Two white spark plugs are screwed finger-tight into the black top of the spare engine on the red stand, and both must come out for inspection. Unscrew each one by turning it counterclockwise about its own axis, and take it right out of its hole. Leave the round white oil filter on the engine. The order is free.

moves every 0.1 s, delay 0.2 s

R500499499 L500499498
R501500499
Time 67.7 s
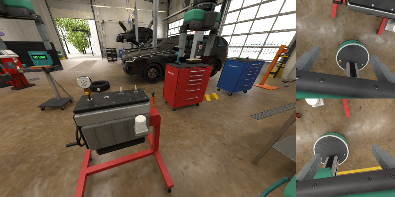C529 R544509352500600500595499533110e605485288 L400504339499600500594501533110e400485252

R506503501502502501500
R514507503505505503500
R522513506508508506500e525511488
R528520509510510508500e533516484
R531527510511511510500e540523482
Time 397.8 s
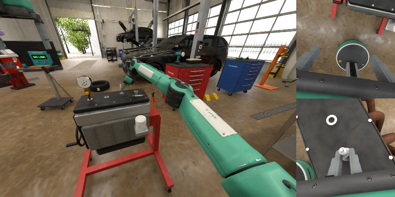C529 R449574418443582496494500600016e534547345 L400504338500600500594501533110e400486252

R503498499500506500500
R503497498500516500500
R504496497500526500500
R504495496500536500500e537483501
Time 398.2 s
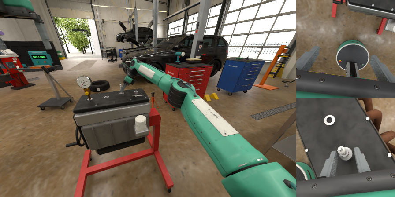C529 R450574419443582501501500600037e536547345 L400504338500600500594501533110e400486252

R503496496500543500500e525473496
R501497496500546500500e507469492
R499499497500547500500e488469489
R498499498500549500500
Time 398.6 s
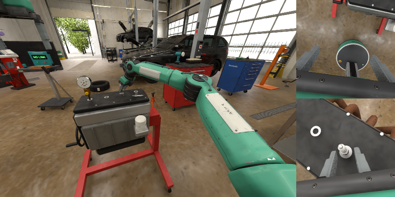C529 R451573418452582531553500585037e551539346 L400504338499600500594501533110e399486252

R498499498499552500500
R498500499500554500500e439488482 L500499499
R499501500500554500500
R499501501500548500500
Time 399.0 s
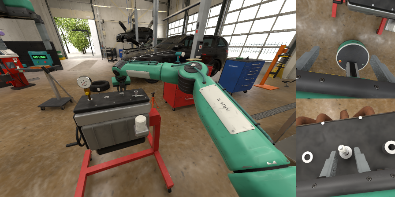C529 R450573418490582556598500517037e535526339 L400504338499600500594501533110e400486252

R500503501500539500500
R502504501500528500463
R503502499500516500500
Le504500503
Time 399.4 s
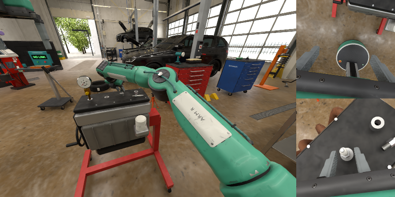C529 R450574419520582554593500464037e515532333 L400504338500600500594501533110e400486252

R501499498500499500500
R501499498500493500500
R501498497500486500500e523485508
R501497497500478500500
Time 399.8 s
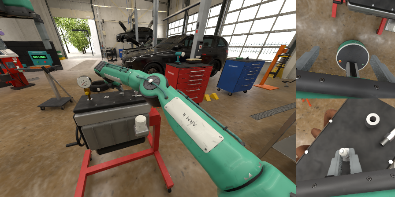C529 R450574419525582552590500457016e508536330 L400503338499600500594501533110e401485252

R501496496500470500500
R502495495500464500500
R502494495499461500500e549493513 L502499498
R503494495499460500500e545501513
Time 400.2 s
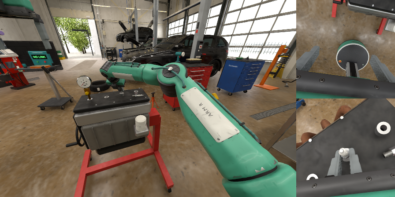C529 R450574419500582558600500499016e529527337 L400504338500600500594501533110e401485251

R503494495500459500500e540510513
R503493495500459500500e534519513
R504493496500460500500e525524512
R504492496500460500500e514527511 L501498497
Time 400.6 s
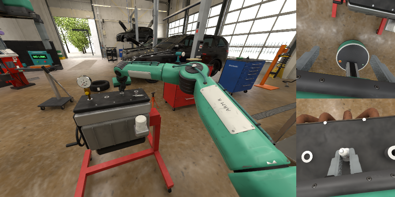C529 R450574418471582550587500550016e544528341 L400504338500600500594501533110e401485251

R505492497501460500500e505529509
R505492497501460501500e492526507
R504493498501461501500
R503494499501466501500
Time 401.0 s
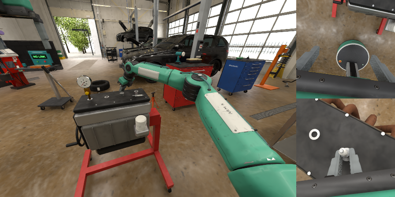C529 R450574418449582525544500590016e551539345 L400504338500600500594501533110e401485251

R503495499501474501500
R502496499501482501500 L502499498
R503496499500490501500
R503496499500496501500
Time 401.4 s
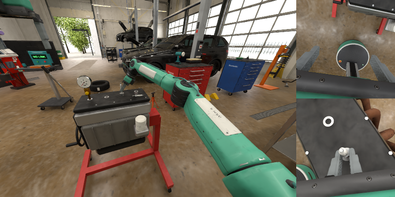C529 R450574418443582500500500600016e540546346 L400504338500600500594501533110e401485251

hold
L502499499
hold
hold
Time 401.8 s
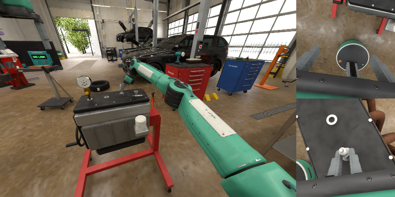C529 R449574418443582496494501600016e532547344 L400504338499600500594501533110e401485251

R503497500501503501521
R504498500501507501500
R505499499500516500500
R504498497500526500500e539492505
R503496496500536500500e537482501
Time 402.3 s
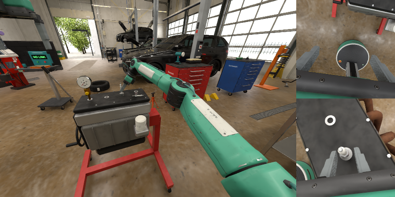C529 R450573419443582501501500600037e540546346 L400504338499600500594501533110e401485252

R502496495500543500500e524474496
R500497496500547501500e506470492
R499498497500547501500e488469489
R499499498499549500500
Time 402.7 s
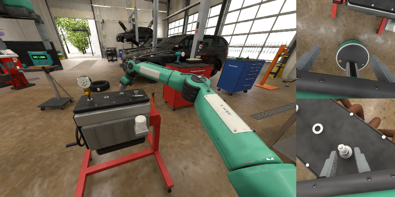C529 R451573418450582526546499589037e551539346 L400504338499600500594501533110e400485252

R498500498499552500500 L500499499
R498500499500554500500e440488483
R498501500500554499500
R499501501500548499500
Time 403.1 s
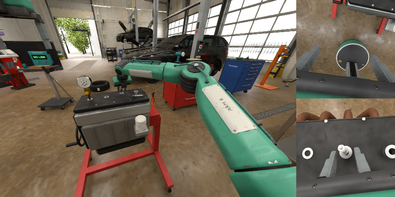C529 R450572418479582553593500536037e542527341 L400503338499600500594501533110e401485252

R500504501500539500500
R502503501500528500463
R503502499500516500500
hold
